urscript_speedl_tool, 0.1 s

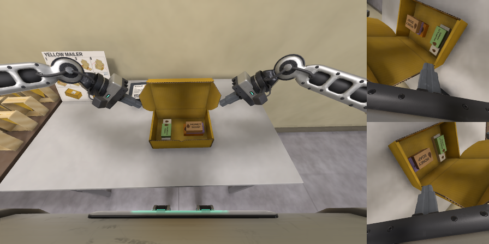R 156 348 342, -61 78 15, -77 -63 12, 0. L -175 348 333, 60 78 18, -76 63 -16, 0. Base. Head 0 54. Camera 539, 0 81 58, 100 0 0

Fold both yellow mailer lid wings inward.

speedl(in_tool([-0.175, -0.003, -0.091, 0.00, 0.00, 0.00]), a=5) # right
rq_move(255) # right
speedl(in_tool([-0.175, 0.002, -0.091, 0.00, 0.00, 0.00]), a=5) # left
rq_move(255) # left
set_base([0.000, 0.000, 0.00])
set_head([0.00, 0.00])
